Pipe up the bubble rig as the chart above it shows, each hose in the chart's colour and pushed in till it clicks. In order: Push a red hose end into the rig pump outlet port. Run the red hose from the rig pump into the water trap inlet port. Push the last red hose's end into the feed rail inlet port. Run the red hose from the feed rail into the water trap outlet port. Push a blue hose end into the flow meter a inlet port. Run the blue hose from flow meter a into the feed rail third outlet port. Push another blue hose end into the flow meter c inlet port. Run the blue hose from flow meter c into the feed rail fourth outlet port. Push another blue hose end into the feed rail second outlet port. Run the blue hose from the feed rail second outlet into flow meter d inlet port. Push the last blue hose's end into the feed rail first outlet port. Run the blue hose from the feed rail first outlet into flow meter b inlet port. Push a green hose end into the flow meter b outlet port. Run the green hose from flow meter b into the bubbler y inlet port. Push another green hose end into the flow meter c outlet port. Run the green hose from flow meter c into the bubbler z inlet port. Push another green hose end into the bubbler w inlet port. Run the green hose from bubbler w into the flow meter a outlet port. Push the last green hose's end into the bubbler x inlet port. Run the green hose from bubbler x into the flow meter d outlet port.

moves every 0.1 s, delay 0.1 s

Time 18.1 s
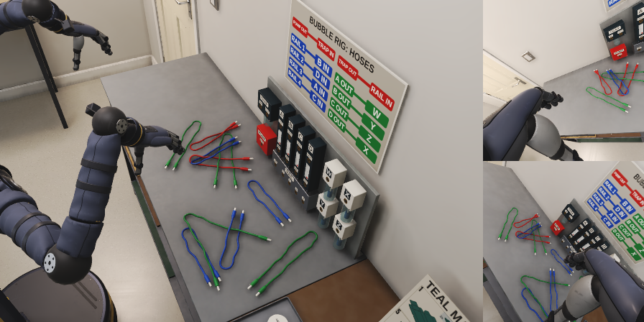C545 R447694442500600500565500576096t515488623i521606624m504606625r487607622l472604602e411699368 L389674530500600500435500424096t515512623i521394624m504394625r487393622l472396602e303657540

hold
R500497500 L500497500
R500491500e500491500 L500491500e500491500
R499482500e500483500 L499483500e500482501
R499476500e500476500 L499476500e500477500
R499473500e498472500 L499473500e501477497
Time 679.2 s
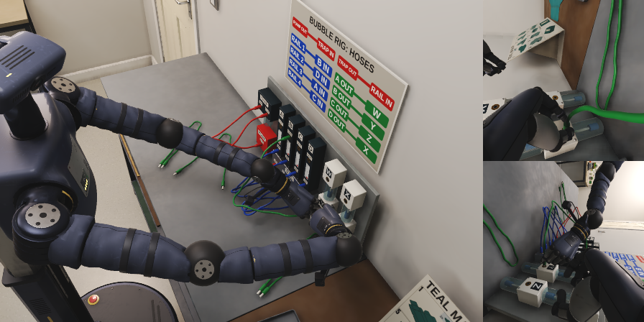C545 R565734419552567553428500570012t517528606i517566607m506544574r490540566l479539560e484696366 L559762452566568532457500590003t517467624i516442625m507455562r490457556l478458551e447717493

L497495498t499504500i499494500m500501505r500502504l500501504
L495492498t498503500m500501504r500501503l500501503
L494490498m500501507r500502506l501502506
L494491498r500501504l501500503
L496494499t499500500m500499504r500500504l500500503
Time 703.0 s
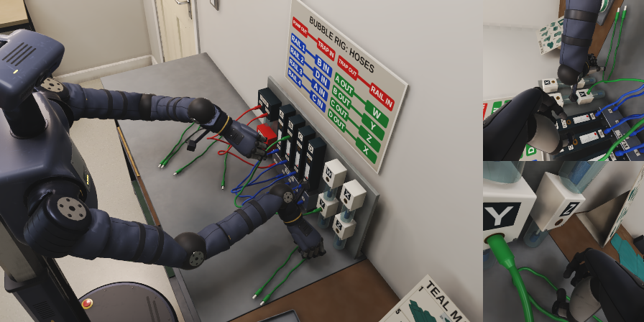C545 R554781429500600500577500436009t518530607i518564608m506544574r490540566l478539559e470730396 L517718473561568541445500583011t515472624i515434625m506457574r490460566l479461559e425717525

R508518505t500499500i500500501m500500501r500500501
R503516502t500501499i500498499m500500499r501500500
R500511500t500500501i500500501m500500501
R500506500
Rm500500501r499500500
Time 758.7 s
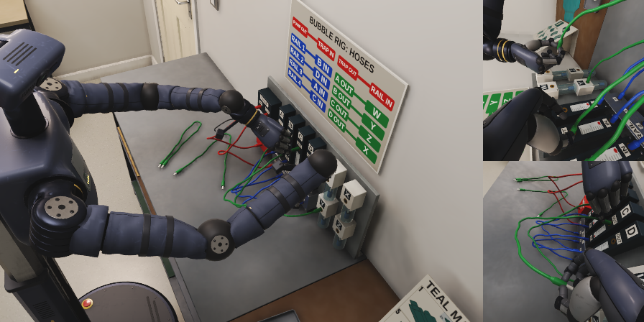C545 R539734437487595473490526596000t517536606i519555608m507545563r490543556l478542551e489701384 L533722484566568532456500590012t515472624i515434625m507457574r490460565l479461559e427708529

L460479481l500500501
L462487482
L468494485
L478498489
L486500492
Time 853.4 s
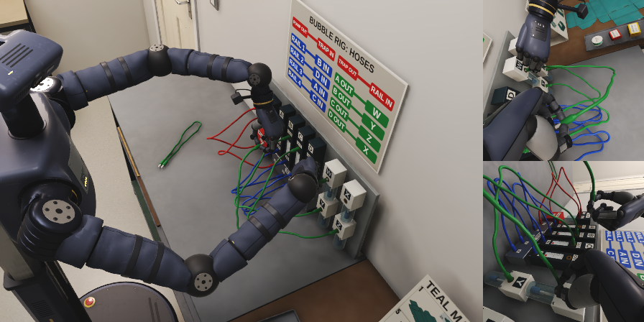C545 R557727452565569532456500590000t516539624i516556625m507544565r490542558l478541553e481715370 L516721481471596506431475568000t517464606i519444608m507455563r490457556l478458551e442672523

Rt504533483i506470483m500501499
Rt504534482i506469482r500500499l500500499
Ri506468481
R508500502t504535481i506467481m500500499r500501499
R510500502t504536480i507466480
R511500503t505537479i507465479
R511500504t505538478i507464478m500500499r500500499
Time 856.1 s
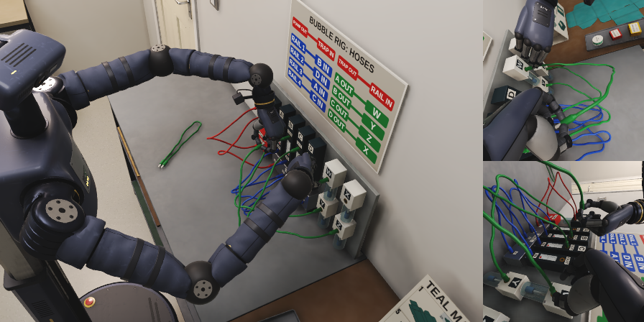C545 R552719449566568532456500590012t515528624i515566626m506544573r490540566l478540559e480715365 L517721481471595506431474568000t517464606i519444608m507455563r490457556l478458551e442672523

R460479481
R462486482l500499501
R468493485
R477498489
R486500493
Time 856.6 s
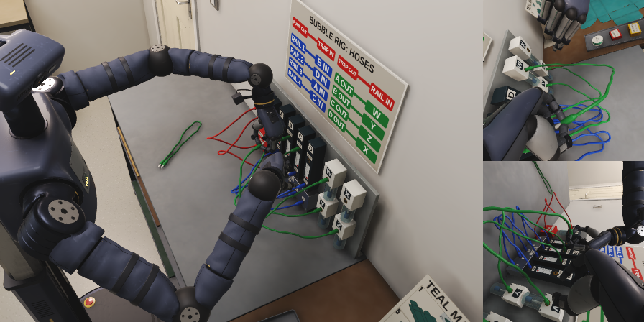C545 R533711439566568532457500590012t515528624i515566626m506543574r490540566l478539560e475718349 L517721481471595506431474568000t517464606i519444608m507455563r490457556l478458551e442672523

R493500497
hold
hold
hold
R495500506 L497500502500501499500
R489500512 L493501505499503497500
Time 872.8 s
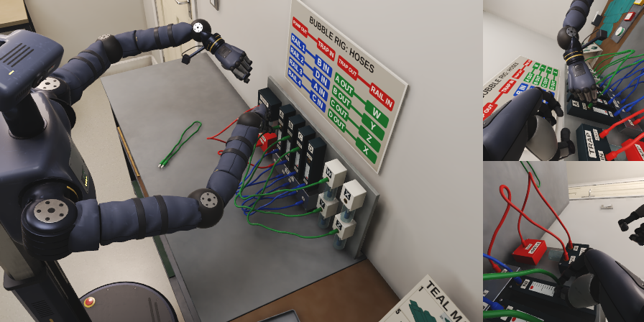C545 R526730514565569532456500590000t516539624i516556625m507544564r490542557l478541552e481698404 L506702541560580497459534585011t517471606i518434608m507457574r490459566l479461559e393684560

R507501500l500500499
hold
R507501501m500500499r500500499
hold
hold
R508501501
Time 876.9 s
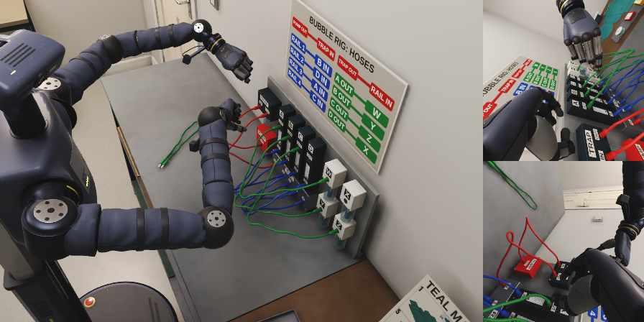C545 R501715501566568532456500590012t515528624i515566625m507543574r490540566l478539560e488693387 L506702541560580497459534585011t517471606i518434608m507457574r490459566l479461560e393684560

R475511485500503500500 L488508499500511502500
R469513481500504500500 L485510499500513503500
R463516478500505500500 L483513499501515504500
R461519475500506500500 L481515499501517505500
R463522472500506500500 L480515499501518505500
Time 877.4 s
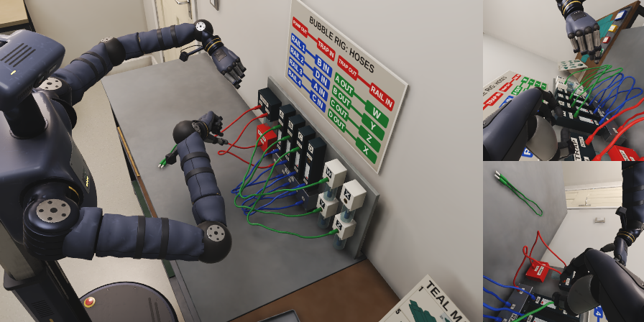C545 R485722491568568528463500593012t515528624i515566625m507543574r490540566l478539560e486700382 L498708540553583485478531592011t517471606i518434608m507457574r490459566l479461560e394686559

R466524470500506500500 L480514499502518505500e509499497
R471526467499506500500 L480514499502518505500e510498497
R477529464499506500500 L481515498502518505500e511500496
R483531462499506500500 L481516498503518505500e511501496
R488532461500506500500 L481515498503518505500
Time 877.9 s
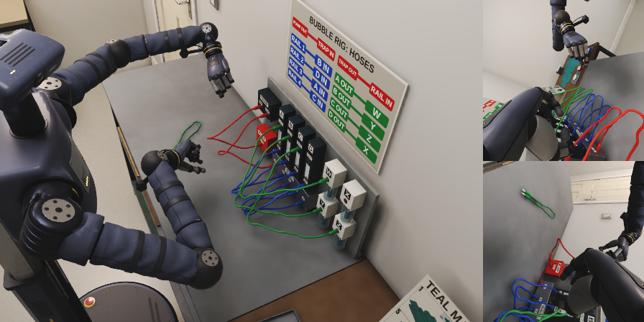C545 R470736473570568520473500596012t515528624i515566625m507543574r490540566l478539560e481714373 L487716539538588472507528596011t517471606i518434608m507457574r490459566l479461560e399686558

R491533461500506500500 L480514498503518505500
R492533461500506500500e483515463 L480515498504517504500
R492533461499506500500 L480515498504517504500
R492532462499506500500 L480515497504518504500
R494528467500505500500 L480516497504518504500
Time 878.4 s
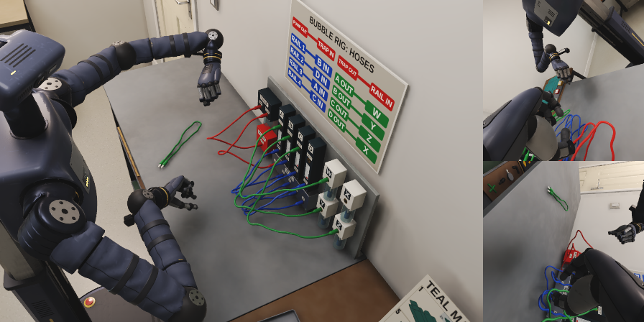C545 R465753452572568512484500599012t515528624i515566625m507543574r490540566l478539560e473723354 L476725538522592467536523590011t517471606i518434608m507457574r490459566l479461560e403687556

R495523473500504500500 L481516497504518503500
R496516481 L480516497505518503500
R498510488500501500500 L480516498505517503500
R499505495500501500500 L480515498505517502500e499499501
L480515497505518502500e498496501
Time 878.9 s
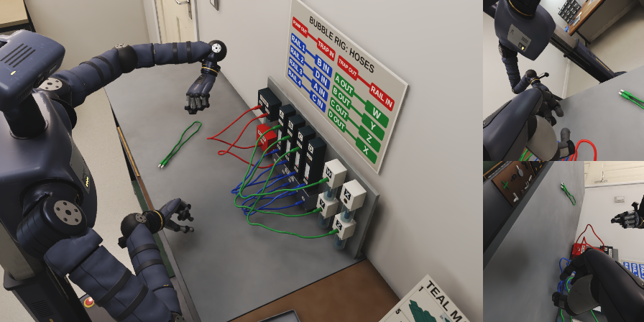C545 R463763441573568508489500599012t515528624i515566625m507543574r490540566l478539560e464726340 L464733537506595471563519576011t517471606i518434608m507457574r490459566l479461560e404689555

L479515497505518502500e497494502
L479516497505517502500e495492503
L479515497505517501500e497494503
L479515497505517501500e494495503
L479515496505518500500e494494503
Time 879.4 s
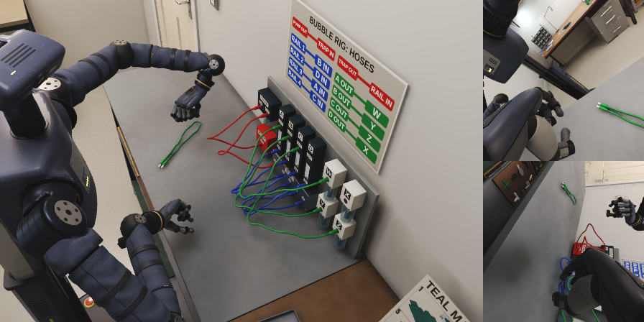C545 R463763441573568508490500599012t515528624i515566625m507543574r490540566l478539560e464726340 L452743535495598481585514550011t517471606i518434608m507457574r490459566l479461560e402686557

L479516496505518500500e496495502
L478515496506517500500e495498502
L478516496506517500500e491501503
L478516496505517499500e492502503
L478516497505518499500
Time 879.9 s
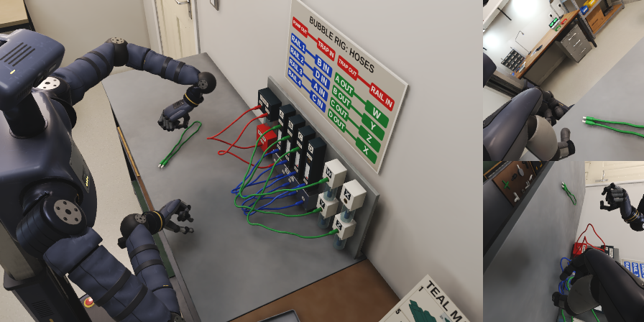C545 R463763441573568508490500599012t515528624i515566625m507543574r490540566l478539560e464726340 L441751533491599492597510524011t517471606i518434608m507457574r490459566l479461560e399685558

L478515497505518498500
L477516496505517498500
L477516496505517498500
L477517497505517498500
L477516497504517497500
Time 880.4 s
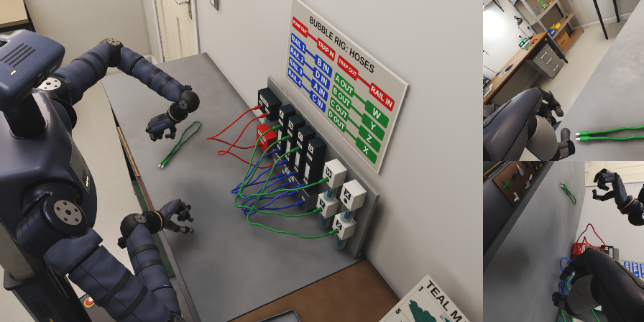C545 R463763441573568508490500599012t515528624i515566625m507543574r490540566l478539560e464726340 L429759532495600504600506492011t517471606i518434608m507457574r490459566l479461560e393687559

L477516497504517497500
L476516497504518497500
L477516497504517497500
L480514497503514497500
L484511498502512497500
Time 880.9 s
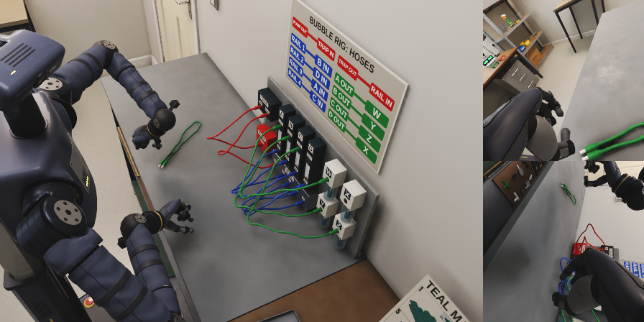C545 R463763441573568508490500599012t515528624i515566625m507543574r490540566l478539560e464726340 L416769531504599512591502460011t517471606i518434608m507457574r490459566l479461560e386690560

L489507498502509498500
L492505498501505499500
L496503499500502499500
hold
hold
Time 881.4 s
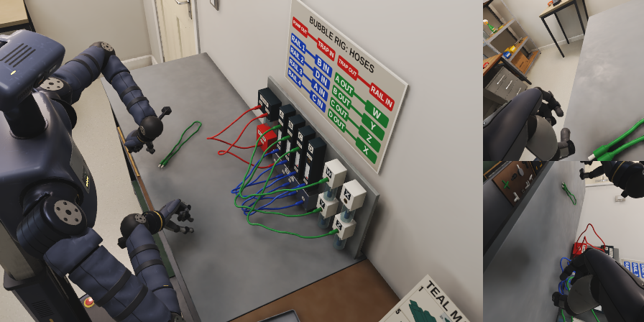C545 R463763441573568508490500599012t515528624i515566625m507543574r490540566l478539560e464726340 L413771530508599513587500451011t517471606i518434608m507457574r490459566l479461560e384691561

L507504496500498500500
L515509491501497500500e522506495
L521514487500495501500e530510491
L523515486500494500500e530511489
L518512487500495500500
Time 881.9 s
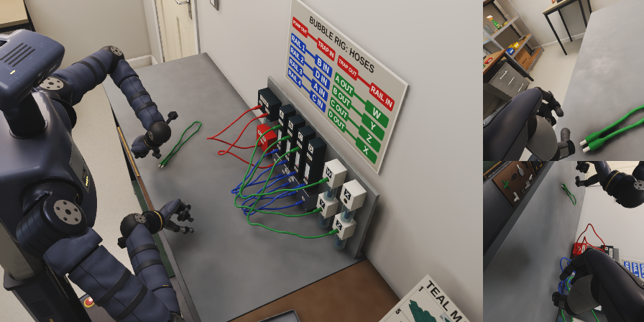C545 R463763441573568508490500599012t515528624i515566625m507543574r490540566l478539560e464726340 L419776526506599514590500456011t517471606i518434608m507457574r490459566l479461560e392693559

L511508491500497500500
L505504496
hold
hold
L500503504499501497500t500497500i500503500
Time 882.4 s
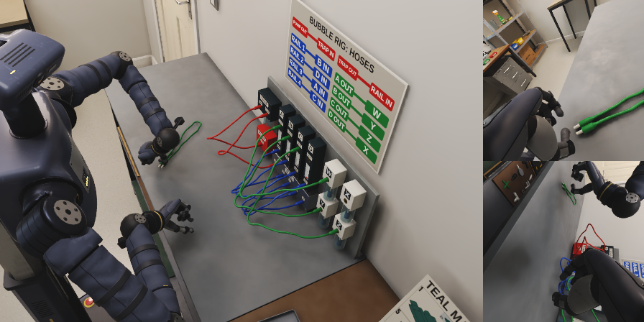C545 R463763441573568508490500599012t515528624i515566625m507543574r490540566l478539560e464726340 L424779523506599514592500460011t517471606i518434608m507457574r490459566l479461560e399696556

L501507508497501494500t500496499i500504498
L500511511496501492500t500498500i500502500
L500514513496502490500t501497499i501504499m500500499l500500499
L499518511496502492500t500500501i500500501m500499500l500501500
L500519506497501495500t500497499i500504499m500500499r500500499l500500499
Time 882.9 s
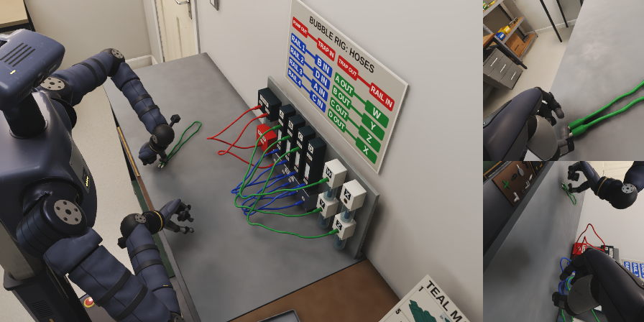C545 R463763441573568508490500599012t515528624i515566625m507543574r490540566l478539560e464726340 L424784528519598509590486458004t518467605i518439607m507457573r490459566l479461559e392695558

L500514502t500502501i500498501m500500501r500500501l500500501
L501508500
L500505500t500504503
hold
L500504501t499505505
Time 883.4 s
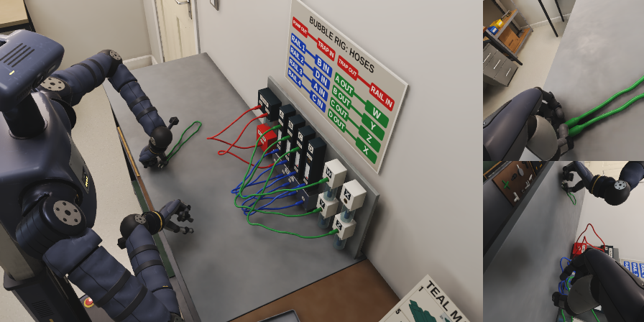C545 R463763440573568508490500599012t515528624i515566625m507543574r490540566l478539560e464726340 L424789529522597507589483458004t518466603i518437608m507457574r490459566l479461560e389697558

Lt499506506
hold
L500504500499500499500t499507506
L500504500498500497500
L501504500498500497500t499508507
L501504500499500498500
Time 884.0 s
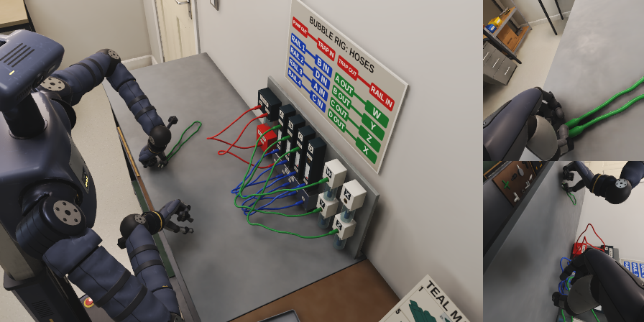C545 R463763440573568508490500599012t515528624i515566625m507543574r490540566l478539560e464726340 L424788529524597506589480458005t518467604i518437608m507457574r490459566l479461560e388696559

L500505501500500499500
hold
hold
Lt500503503
Lt500502503
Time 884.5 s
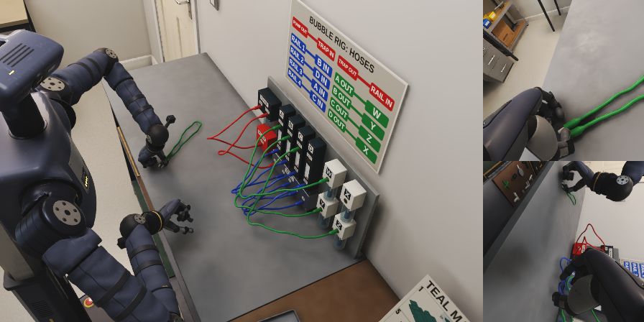C545 R463763440573568508490500599012t515528624i515566625m507543574r490540566l478539560e464726340 L424788529528596505588477458009t517471607i518437608m507457574r490459566l479461560e386695559

hold
L503504500t500501503
L504505499
L501505501t500501502
L496505503
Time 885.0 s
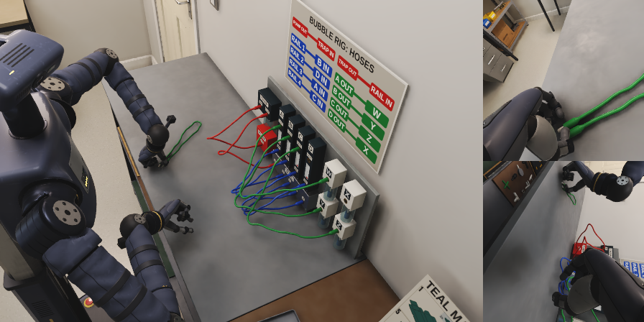C545 R463763440573568508490500599012t515528624i515566625m507543574r490540566l478539560e464726340 L425788528528596505588477458007t517469607i518437608m507457574r490459566l479461560e387696559

L498505502t500502502
L502504500t501501501
hold
Li499500500
Li499501500
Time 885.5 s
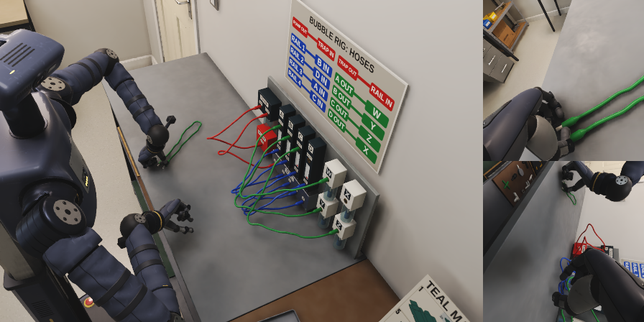C545 R463763441573568508490500599012t515528624i515566625m507543574r490540566l478539560e464726340 L424789529527596505588478458008t518470608i518437608m507457574r490459566l479461560e386696559

Lt500500499
R500500500 Lt500499499
Li500501500
hold
Li500501500
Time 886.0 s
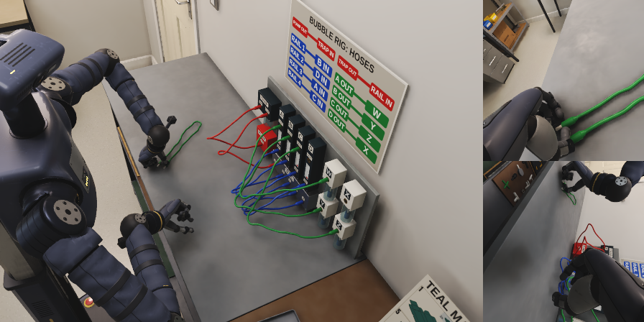C545 R463763440573568508490500599012t515528624i515566625m507543574r490540566l478539560e464726340 L424789529526596505588478458008t518470607i518437608m507457574r490459566l479461560e387696559

Lt500495499i501505500
hold
Li501505500
Li500505500
Lt499503500i500505500
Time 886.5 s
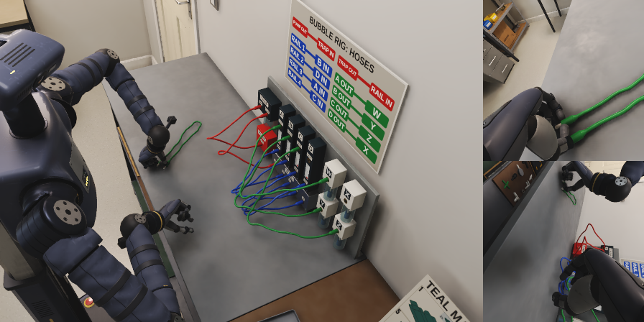C545 R463763440573568508490500599012t515528624i515566625m507543574r490540566l478539560e464726340 L425789529526596505588478458001t518465606i519442608m507457574r490459566l479461560e387696559

Lt500501499i500501499r500500499l500500499
Lt500497498i500502498m500500497r500500497l500500498
Lt501494498i501502498l501500497
Lm500500497r500500497
Lt501494497i501505498m500500497r500500497l501499497
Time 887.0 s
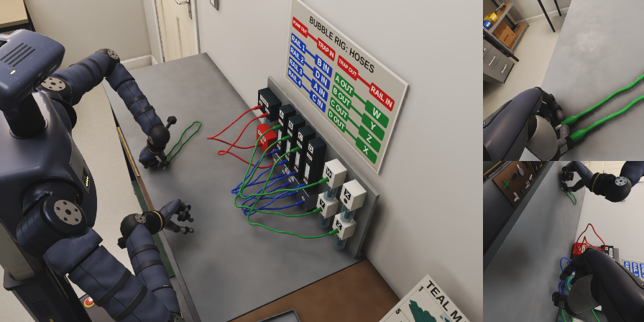C545 R463763440573568508490500599012t515528624i515566625m507543574r490540566l478539560e464726340 L425789529527596505588478458001t518466606i519444607m507457572r490459564l479461558e387696559

Lt500494497m500500497
Lm500500497r499500497l500500498
L500500500m500500497l500500498
Lm500500497r500500497l500500498
L499498500
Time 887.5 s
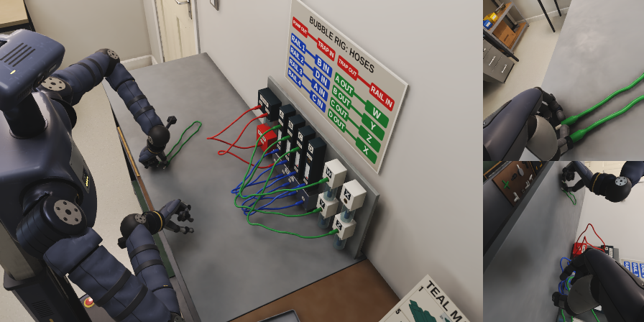C545 R463763440573568508490500599012t515528624i515566625m507543574r490540566l478539560e464726340 L425789529527596505588478458001t518466606i519444608m507457566r490460559l479460554e387696559

L499493501m500500497r500499498l500499498
L496491502501500503500
L492493503503500506500
L489496505504500509500m500499499r500499499l500499499
L489498506505500509500
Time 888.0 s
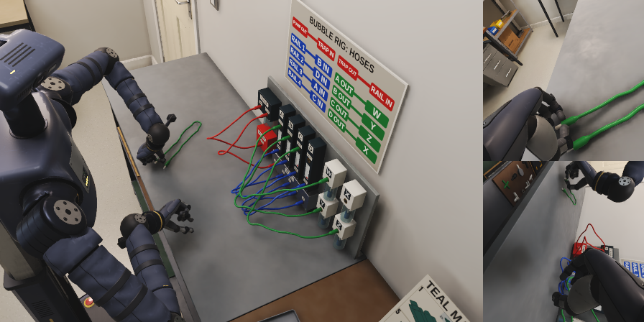C545 R463763440573568508490500599012t515528624i515566625m507543574r490540566l478539560e464726340 L422786530521598508589484458001t518466606i519443608m507456563r490459557l478459552e386695559

L489501506504500509500
L489504505504500508500m500499500r499499499
L492506503503500506500
L496507501502500503500
L499506501
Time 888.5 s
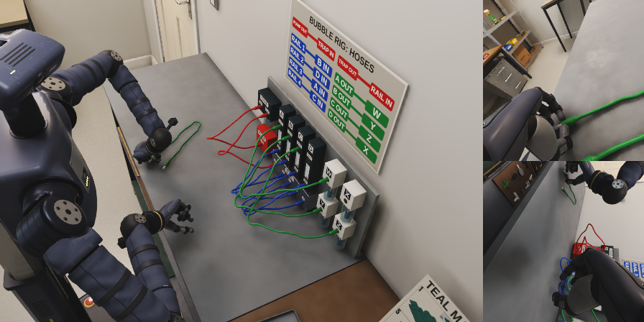C545 R463763441573568508490500599012t515528624i515566625m507543574r490540566l478539560e464726340 L416788533507599514590499457002t517466606i519443608m507455563r490457556l478458551e390697558

hold
hold
hold
Lt500497499i500503499
Lt501500500i500501500
Lt500502500i500498500
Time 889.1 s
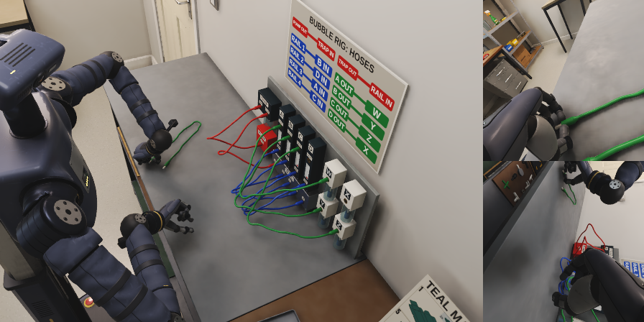C545 R463763440573568508490500599012t515528624i515566625m507543574r490540566l478539560e464726340 L416789533507599514590500457002t517466606i518443608m507455563r489457556l478458551e390698558

Lt500503500i500497500
Lt500505500i500493500m500500501r500500501l500500501
Lt500502500i499495499m500501505r500500503l501502503
Lm500500506r500501503l501503504
Lm500500506r500502506l501503504
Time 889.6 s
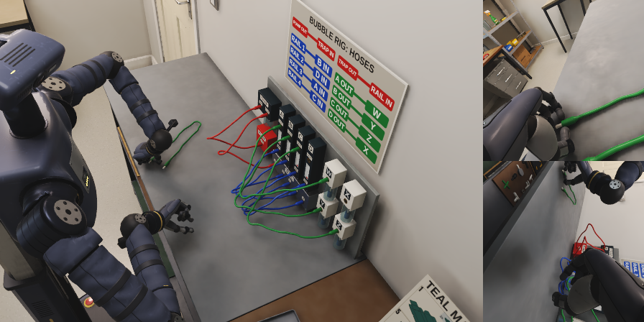C545 R463763440573568508490500599012t515528624i515566625m507543574r490540566l478539560e464726340 L416789533507599514590500457009t517470606i518437608m507455565r490458557l478459552e390698558

L500501500m500500505r500501504l500501505
L500502500m500501505r500500504l500499503
L500503499m499500502r500500502l500499503
L500503500m499500502r500500502
L500503500m500500501l501500501
